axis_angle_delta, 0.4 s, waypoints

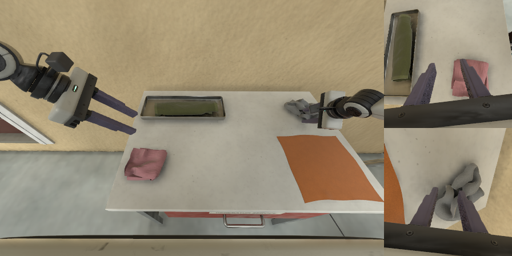R 593 -509 846, 57 -16 -80, 80 -12 59, 41. L 425 179 1000, 16 -57 -80, -99 -12 -11, 50. Base. Head 0 52. Camera 145 0 1328, 62 0 -79, 0 -100 0

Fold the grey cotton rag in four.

right position: 0.6 -0.1 -1.4; rotation: -0.41 -0.66 -0.63 0.1
left position: 0.0 0.0 0.0
base: 0.0 0.0 0.0
head: 0.0 0.1
